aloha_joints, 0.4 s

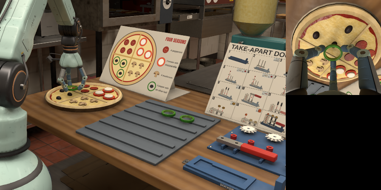R joints -35 32 93 -5 48 31, 430 309 55, 0 1 -100, 99 12 0, 47, tips 0 -32 146, 27 15 146, -27 15 146. Torso joints 289. Base. Camera -391 -812 500, 71 62 -33, 67 -74 3
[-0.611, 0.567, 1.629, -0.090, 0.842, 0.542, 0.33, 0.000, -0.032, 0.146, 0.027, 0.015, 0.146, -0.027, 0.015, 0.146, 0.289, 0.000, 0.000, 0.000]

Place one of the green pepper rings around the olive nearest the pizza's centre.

[-0.633, 0.608, 1.627, -0.098, 0.802, 0.565, 0.23, 0.000, -0.028, 0.145, 0.021, 0.012, 0.144, -0.022, 0.013, 0.144, 0.289, 0.000, 0.000, 0.000]
